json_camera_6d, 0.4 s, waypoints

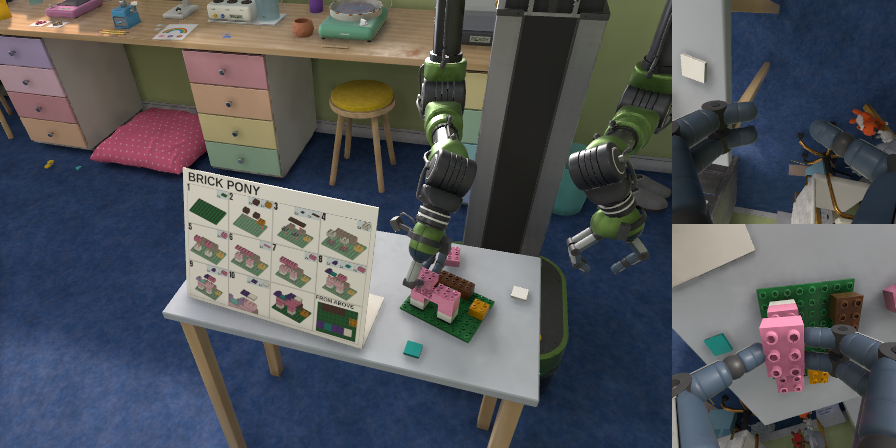R 181 113 1030, 6 74 67, 60 -56 57, 27, tips 0 -22 129, 12 22 129, -12 22 130. L 529 93 1018, -4 84 54, 99 12 -12, 43, tips 0 31 129, 12 -29 131, -12 -29 131. Base. Camera 848, -5 -76 -65
{"right": {"position": [0.181, 0.113, 1.030], "rotation": [-0.796, -0.364, 0.484, 0.602, -0.561, 0.568], "gripper": 0.027, "thumb": [0.000, -0.022, 0.129], "index": [0.012, 0.022, 0.129], "middle": [-0.012, 0.022, 0.130]}, "left": {"position": [0.529, 0.093, 1.018], "rotation": [0.165, -0.529, 0.833, 0.986, 0.120, -0.119], "gripper": 0.043, "thumb": [0.000, 0.031, 0.129], "index": [0.012, -0.029, 0.131], "middle": [-0.012, -0.029, 0.131]}, "base": [0.000, 0.000, 0.000]}

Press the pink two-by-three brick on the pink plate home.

{"right": {"position": [0.184, 0.120, 1.037], "rotation": [-0.811, -0.353, 0.467, 0.584, -0.551, 0.597], "gripper": 0.012, "thumb": [0.000, -0.017, 0.127], "index": [0.012, 0.017, 0.128], "middle": [-0.012, 0.016, 0.127]}, "left": {"position": [0.529, 0.093, 1.018], "rotation": [0.165, -0.529, 0.833, 0.986, 0.120, -0.119], "gripper": 0.043, "thumb": [0.000, 0.030, 0.129], "index": [0.012, -0.030, 0.131], "middle": [-0.012, -0.029, 0.131]}, "base": [0.000, 0.000, 0.000]}
